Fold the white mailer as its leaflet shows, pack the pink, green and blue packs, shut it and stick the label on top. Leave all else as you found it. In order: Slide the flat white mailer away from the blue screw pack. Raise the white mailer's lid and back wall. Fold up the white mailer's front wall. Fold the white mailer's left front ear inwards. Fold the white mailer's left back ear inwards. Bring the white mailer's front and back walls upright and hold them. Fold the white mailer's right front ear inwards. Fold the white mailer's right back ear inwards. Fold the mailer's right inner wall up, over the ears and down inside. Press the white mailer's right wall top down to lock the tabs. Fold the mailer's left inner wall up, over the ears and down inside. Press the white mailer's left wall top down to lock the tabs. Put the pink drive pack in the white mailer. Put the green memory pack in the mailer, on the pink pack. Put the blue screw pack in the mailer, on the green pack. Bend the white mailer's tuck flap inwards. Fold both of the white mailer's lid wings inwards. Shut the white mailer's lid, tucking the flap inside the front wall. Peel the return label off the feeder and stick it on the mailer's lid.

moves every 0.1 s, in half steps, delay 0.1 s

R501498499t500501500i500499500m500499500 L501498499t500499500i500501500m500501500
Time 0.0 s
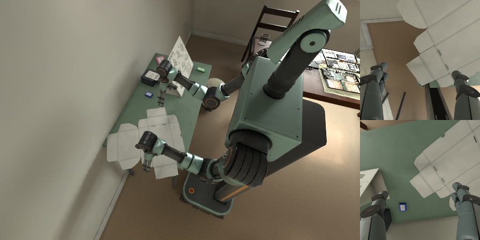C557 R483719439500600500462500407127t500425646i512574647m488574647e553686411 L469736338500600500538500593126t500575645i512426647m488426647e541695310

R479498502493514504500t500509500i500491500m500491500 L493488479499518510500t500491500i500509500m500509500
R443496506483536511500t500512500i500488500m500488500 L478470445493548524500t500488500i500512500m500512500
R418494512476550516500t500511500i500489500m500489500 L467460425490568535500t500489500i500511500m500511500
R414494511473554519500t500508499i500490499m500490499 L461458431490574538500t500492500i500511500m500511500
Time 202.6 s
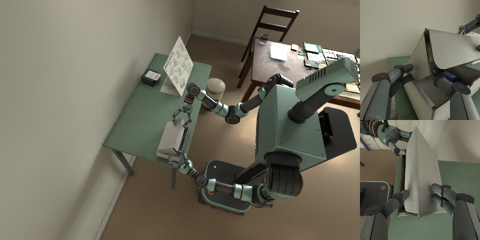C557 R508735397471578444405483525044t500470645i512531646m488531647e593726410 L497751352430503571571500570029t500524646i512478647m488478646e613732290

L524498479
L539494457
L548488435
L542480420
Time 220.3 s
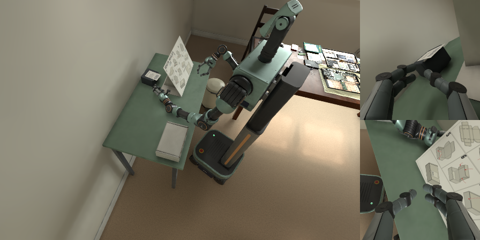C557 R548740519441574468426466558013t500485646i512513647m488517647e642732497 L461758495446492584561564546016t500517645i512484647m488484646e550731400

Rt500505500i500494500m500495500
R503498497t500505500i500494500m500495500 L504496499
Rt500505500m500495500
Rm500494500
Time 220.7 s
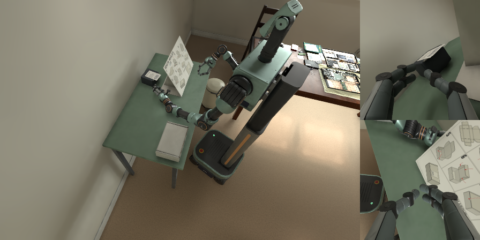C557 R549740519441574468426466558001t500491646i512506647m488511647e642732497 L461758495446492584561565546016t500517645i512484647m488484646e551731400

Rm500494500
R501498499t500504498i500497498m500497499
Rt500507497i500495497m500496498
Rt500510495i500492496m500494497
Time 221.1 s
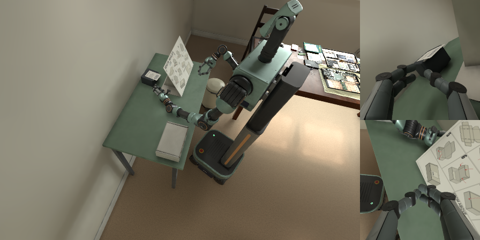C557 R549740519441574468426466558000t500495645i512504647m488505646e642732497 L461757495446492584561564546016t500517645i512484647m488484646e551731400

Rt500508496i500494497m500495497
Rt500502499i500498499m500500499
Rt500501500
hold
Rt500502499m500499500 L501498510
L504498530500496500500
L506498545
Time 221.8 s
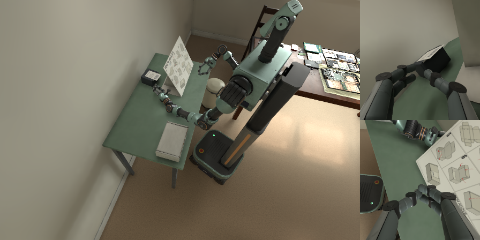C557 R549740519441574469426466558000t500496645i512504646m488506646e642732497 L461757496445492583561565546016t500517645i512484647m488484646e551731401

L506498551500496500500
L502498549501496501500
L496498541
L493498533
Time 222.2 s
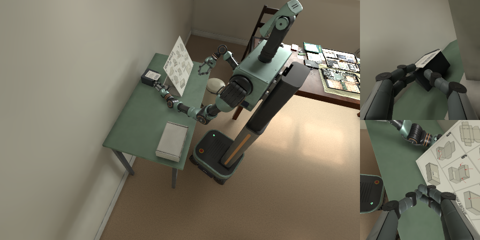C557 R549740519441574468426466558000t500496645i512504646m488506646e642732497 L462758507443491582559565549016t500517645i512484647m488484646e549729410

L493498524
L496498516
L499496507
hold
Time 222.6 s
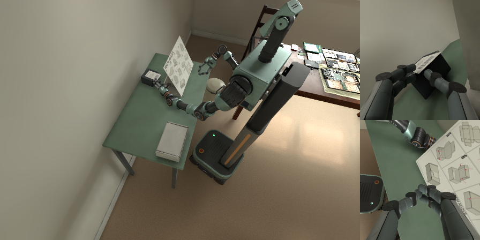C557 R549740519441574468426466558000t500496645i512504646m488506646e642732497 L460758512443491581559565548016t500517645i512484647m488485646e546726415

hold
Lm500498501
Lt500496500i500505500m500503501
L499498501
Lt500496500i500505500m500503501
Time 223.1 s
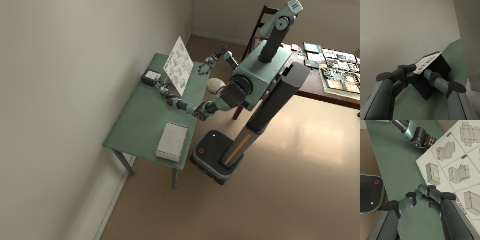C557 R549740519441574468426466558000t500496645i512504646m488506646e642732497 L460757512443491581559564549012t500515645i512486647m488487646e546726416

L499498501t500496500i500505500m500504500
Lt500496500i500505500m500499500
Lt500496500i500505500
Lt500496501i500505500
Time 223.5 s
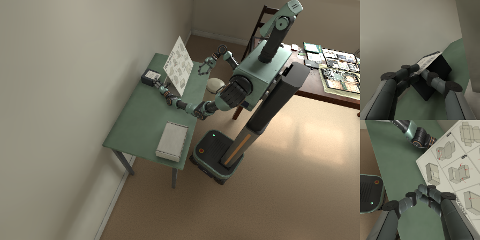C557 R549740519441574468426466558000t500496645i512504646m488506646e642732497 L460757513443491581559564549002t500510645i512492647m488491646e545726416

L501498499t500496500m500497501
Lt500499499i500502499m500499500
Lt500495498i500505498m500504500
Lt500492496i500507497m500507499
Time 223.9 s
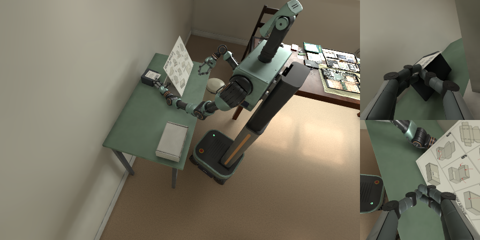C557 R549740519441574468426466558000t500496645i512504646m488506646e642732497 L460758513443491582559564548000t500507645i512495647m488491645e545726416

Lt500490495i500508496m500508498
Lt500494497i500505498m500503499
L503490491t500494497i500506497
L506478480i500506498
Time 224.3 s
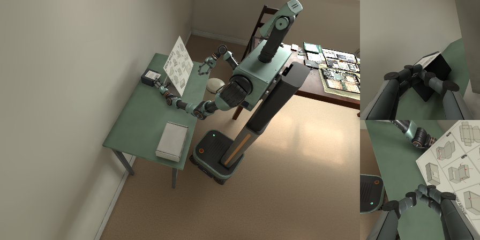C557 R549740519441574468426466558000t500496645i512504646m488506646e642732497 L460757513443491582559565548000t500506644i512497646m488496645e545726416

L505462463t500493497m500502499
L500444449t500495498i500505498m500501499
L492434439t500498499i500503499m500499500
L490434436
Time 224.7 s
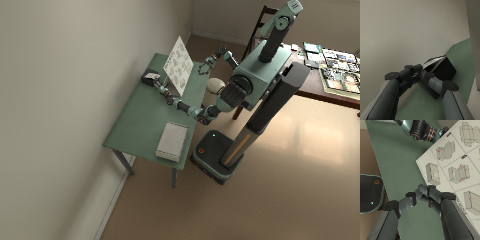C557 R549740519440574468426466558000t500496645i512504646m488506646e642732497 L460748505443491582559565548000t500505644i512497646m488495645e550730409

L492438434
L495442428t500497499
L499448424
L504454419
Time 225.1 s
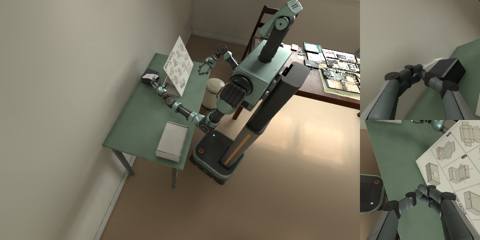C557 R549740519441574468426466558000t500496645i512504646m488506646e642732497 L458736490443492582559565548000t500505644i512497646m488494645e554733395

L508464424
L508472435m500501500
L507480456
L504488482
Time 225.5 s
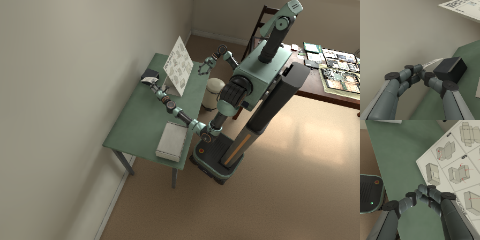C557 R549740519441574468426466558000t500496645i512504646m488506646e642732497 L459729475443492582559565548000t500505644i512497646m488494645e554732378

hold
hold
L500498500
B499501503
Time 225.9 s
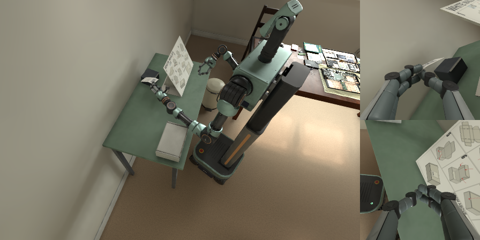C557 R549740519441574468426466558000t500496645i512504646m488506646e642732497 L459729474443491582559564548000t500505644i512497646m488495645e554732375

L501498499 B494504512
B488509526
B481514539
B475517551
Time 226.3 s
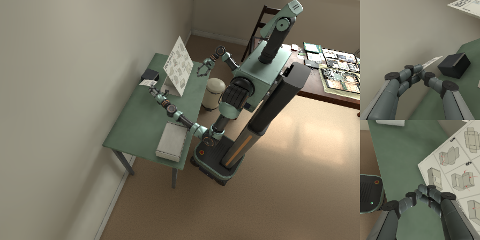C557 R545740512442574465423466555000t500496645i512504646m488506646e640732495 L458729463439491578556565551000t500505645i512497646m488495645e557732370

B470520561
B467522568
B465524572
B463524575
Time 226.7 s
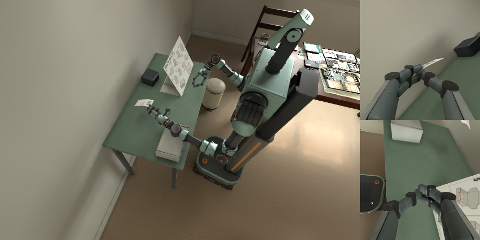C557 R535740481450574455415466539000t500496645i512504646m488506646e632732484 L459729416425491566546564561000t500505645i512497646m488495645e572732346

B463524576
B465522572
B468521567
B471519559
